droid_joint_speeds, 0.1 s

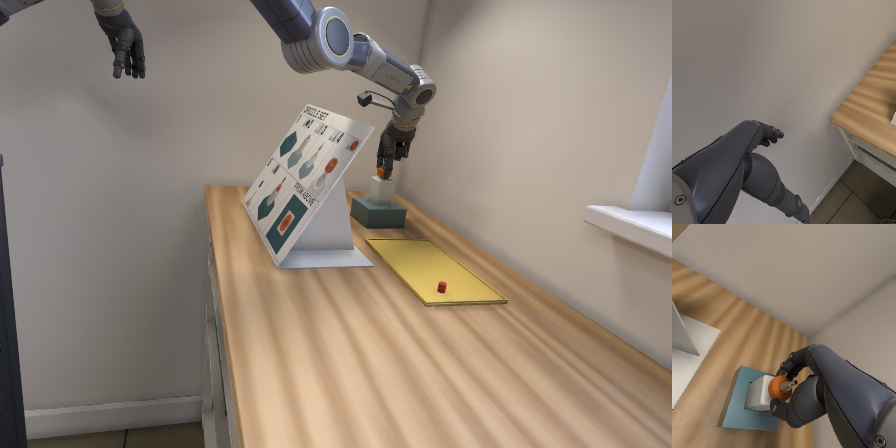R joints 25 57 -16 20 47 -55 -63, 675 -341 972, 0 0 -100, 87 49 0, 30, tips 15 24 124, 24 69 125, 6 68 125, -10 40 60, -21 40 54. L joints 62 43 -93 131 10 -109 69, 387 199 1131, 0 0 -100, -91 -42 0, 96, tips 15 12 123, 21 -106 124, 4 -106 125, -13 -107 122, -28 -104 102. Torso joints 789. Base. Camera -421 -699 1184, 88 38 -30, 43 -90 12

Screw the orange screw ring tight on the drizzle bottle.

[0.03, -0.19, -0.07, 0.36, -0.17, 0.05, 0.46, 0.85, 0.000, 0.000, 0.000, 0.000, 0.000, 0.000, 0.000, 0.000, 0.000, 0.000, 0.000, 0.000, -0.003, 0.011, -0.021, 0.00, 0.00, 0.00, 0.00, 0.00, 0.00, 0.00, 0.00, 0.000, 0.000, 0.000, 0.000, 0.000, 0.000, 0.000, 0.000, 0.000, 0.000, 0.000, 0.000, 0.000, 0.000, 0.000, 0.000, 0.000, 0.000, 0.00]
